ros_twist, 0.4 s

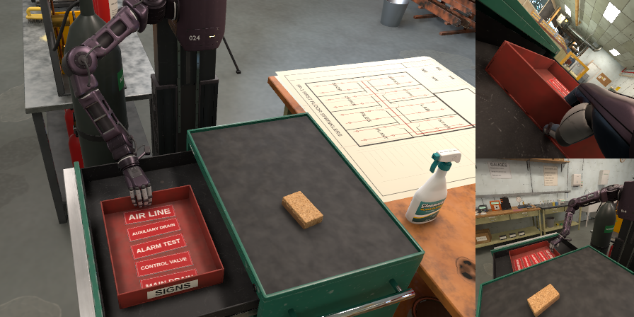R 517 -288 874, 37 10 -92, 90 19 38, 0, tips 13 31 104, 16 43 104, 3 40 104, -10 38 102, -23 40 92. Camera 1517 -443 1876, -71 31 -63, 34 94 8

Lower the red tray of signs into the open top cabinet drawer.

twist: {linear: {x: -0.001, y: -0.001, z: -0.006}, angular: {x: -0.03, y: 0.00, z: -0.02}}
gripper: {position: 0.000}
thumb: {thumb_x: 0.000, thumb_y: 0.000, thumb_z: 0.000}
index: {index_x: -0.001, index_y: -0.006, index_z: -0.004}
middle: {middle_x: 0.000, middle_y: -0.003, middle_z: 0.000}
ring: {ring_x: 0.000, ring_y: 0.000, ring_z: 0.000}
little: {little_x: -0.003, little_y: -0.001, little_z: 0.000}
